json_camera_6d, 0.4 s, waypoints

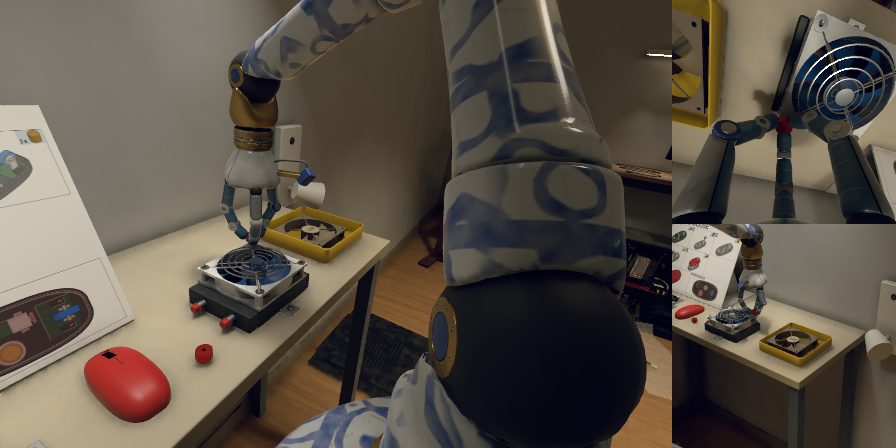R -147 16 613, -11 91 39, -64 23 -73, 14, tips 0 -16 146, 14 7 146, -12 7 146. Base. Camera 342, 11 -92 -38
{"arm": {"position": [-0.147, 0.016, 0.613], "rotation": [0.757, 0.332, -0.562, -0.643, 0.230, -0.731], "gripper": 0.014, "thumb": [0.000, -0.016, 0.146], "index": [0.014, 0.007, 0.146], "middle": [-0.012, 0.007, 0.146]}, "base": [0.000, 0.000, 0.000]}

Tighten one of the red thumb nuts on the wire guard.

{"arm": {"position": [-0.147, 0.015, 0.613], "rotation": [-0.097, 0.379, -0.920, -0.989, -0.139, 0.046], "gripper": 0.000, "thumb": [0.000, -0.006, 0.141], "index": [0.000, 0.001, 0.139], "middle": [-0.001, 0.000, 0.140]}, "base": [0.000, 0.000, 0.000]}
